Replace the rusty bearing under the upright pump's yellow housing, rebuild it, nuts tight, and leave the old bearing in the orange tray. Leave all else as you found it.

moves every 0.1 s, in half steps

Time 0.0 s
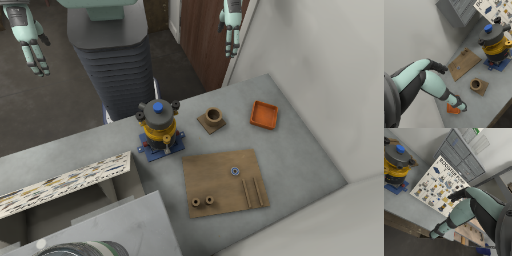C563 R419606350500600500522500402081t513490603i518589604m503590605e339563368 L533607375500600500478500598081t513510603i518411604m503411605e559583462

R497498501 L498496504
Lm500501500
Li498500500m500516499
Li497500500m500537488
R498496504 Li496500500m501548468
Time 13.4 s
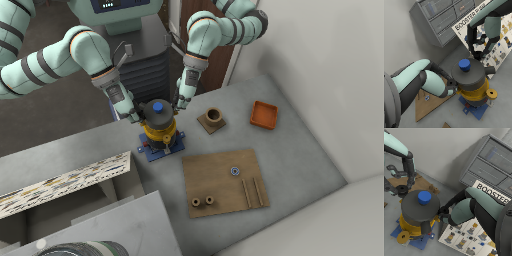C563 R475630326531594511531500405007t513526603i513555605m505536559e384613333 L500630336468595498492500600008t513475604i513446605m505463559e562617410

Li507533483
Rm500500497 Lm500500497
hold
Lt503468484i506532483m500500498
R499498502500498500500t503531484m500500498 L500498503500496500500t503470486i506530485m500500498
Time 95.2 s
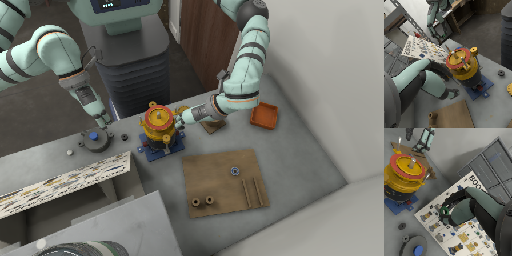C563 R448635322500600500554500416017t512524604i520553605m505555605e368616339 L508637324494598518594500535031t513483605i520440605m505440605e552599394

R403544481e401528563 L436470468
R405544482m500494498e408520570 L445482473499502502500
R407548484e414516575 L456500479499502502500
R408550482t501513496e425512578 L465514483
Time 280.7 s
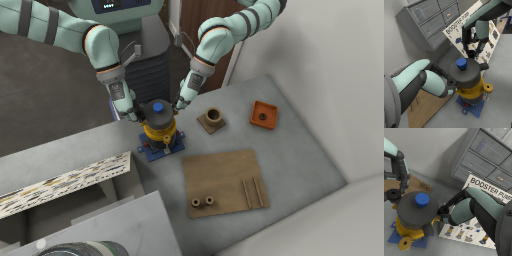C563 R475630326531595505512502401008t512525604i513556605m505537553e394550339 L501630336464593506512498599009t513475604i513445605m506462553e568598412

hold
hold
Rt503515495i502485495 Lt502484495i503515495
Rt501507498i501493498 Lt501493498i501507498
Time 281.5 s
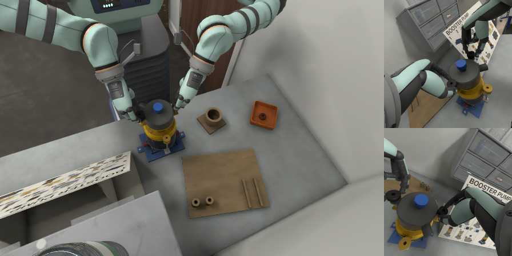C563 R474629326531595505512501401012t512523604i513558605m505537553e394550340 L500629337465593506512498599012t512477604i512442605m506462553e568597412

hold
L500500500
Rt500498500m500499503 Lt501502500m500500501
Rt501498500m500499506 Lm500501505
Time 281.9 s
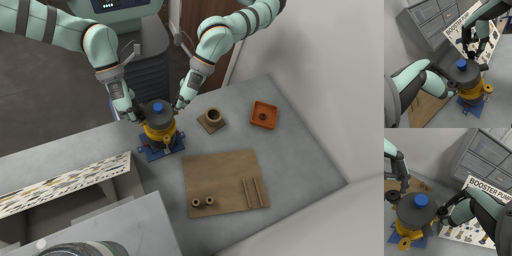C563 R474630326531595505512501401014t512521604i513559605m505537554e394550340 L501630336465593506512498599015t512479604i512442605m506462553e568597412

Rm500498506
R505498504500492500500m500500505 L493496502498492499500i500499500m500500505
R514498505500482500500t500499500m500500504 L483496502498480499500t500501500m500500502
R513498515498476499500m500501503 L480498493498474499500m500500502
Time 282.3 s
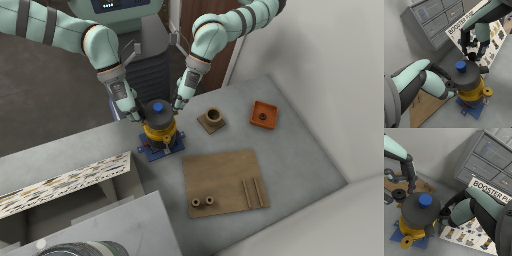C563 R476630327530595508521501402015t513520604i513559605m505536560e394551339 L499630336465594502502499600016t513480604i512441605m506463558e568597411

R505498529500472497500 L486498476500474497500m500500502
R481498518500472497500 L512498481500474497500
R453500492498472499500m500500501 L546498500497472498500m500500502
R464500465498472499500i499494499 L541500529498472496500t497495500
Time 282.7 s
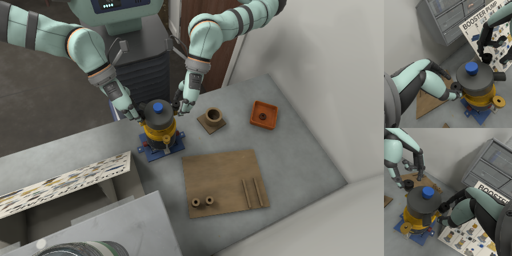C563 R472630327529595513541500409019t513520604i513566606m505537562e385554339 L503630334467594494481500598023t515488605i512440605m506463560e567595410

R500500447501474498500i499489499e487510497 L507498556500474497500t495490499m500500502
R534498466501482498500 L471498544500482497500
R551498506i500499500 L451498508t500499500
R531498539i500501500 L460500474
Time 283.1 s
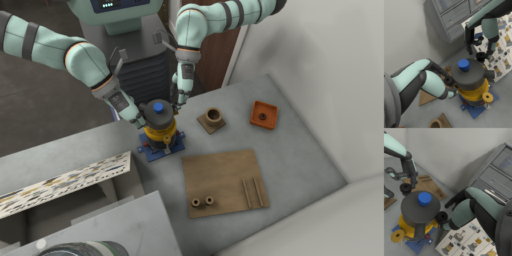C563 R478630324528595517551500414023t507512604i513558605m505536562e387555338 L497630339469595490471501596019t512480604i511434606m506463562e567593409

R493498555t509509500 L492498451i502510499
R463498535 L528496464
R450498497t501502500 L550496498i500501500
R468498466 L538496532
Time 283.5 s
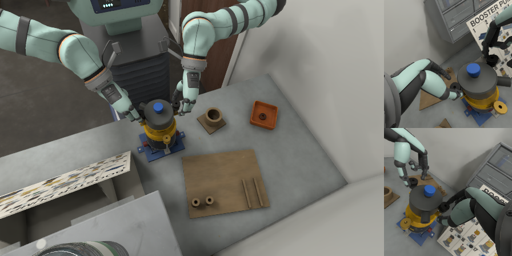C563 R472630327528594517551500414018t514520604i513565606m505536562e381555339 L503630334469595490471500596024t517489605i513441605m506463562e566594409

R505498451i499490499e511496499 L508496555t493490498
R536498470 L474500540t497494499
R551498509i500499500 L451500508t499498500
R529498540t503502500 L460498474502500501500
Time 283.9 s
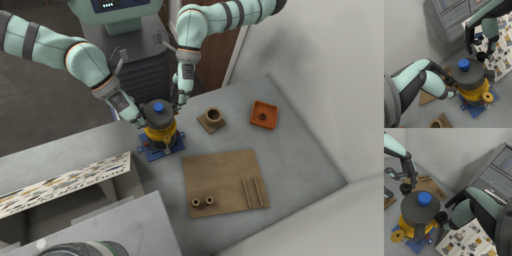C563 R478630324528595517551501414023t507512605i513559605m505536562e387555338 L497630339469595490471501596019t512480604i511434606m506463562e567593409

R493498555t509509500 L491498450t501501500i502510499
R463498535 L527498465i502506499
R448498498t501502500 L548496499i501502500
R468498466 L538496532i500499500
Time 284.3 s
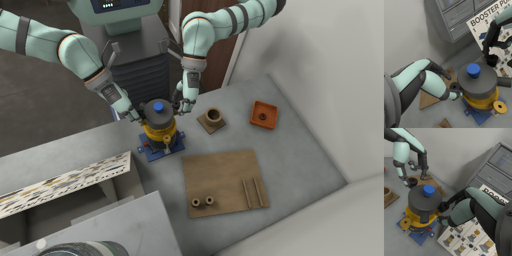C563 R471630327528594517551500414018t513520604i513565606m505536562e381555339 L503630334469595490470500596023t516488605i513442605m506463562e566594409

R505498451i499489499 L508496555t493490499
R538498471i500496500e546496493 L474498540t497494499
R551498509i500499500 L451498505t499498500
R529496540t503502500 L458498473t501500500i501504500
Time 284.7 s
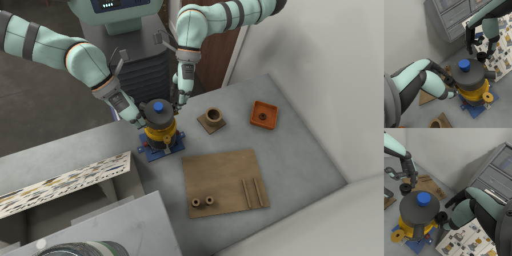C563 R478630324528595517551501414023t507511605i513559605m505536562e387555338 L497630339469595490470500596019t512480604i512434605m506463562e567594409

R493498555t509509500i500501500 L489498451i502510500
R463498535 L527498465i501506500
R448498498t501502500 L550496498i500502500
R470498467i500494499 L538496532i500499500
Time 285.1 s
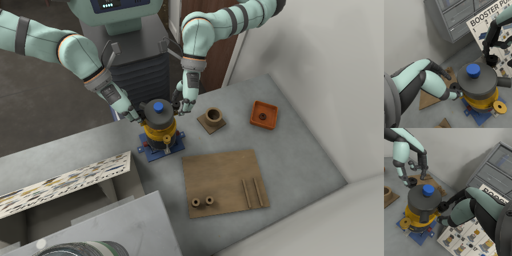C563 R471630327529594517551500414019t513520604i513565606m505536562e381555339 L503630334469595490470500596023t517488605i513442605m506463562e566594409

R507498452i500489499 L508496555t493491499
R538498471i500496500e545500491 L474498540
R551498509i500499500e559496492 L451498505t499498500
R529498540 L460498474
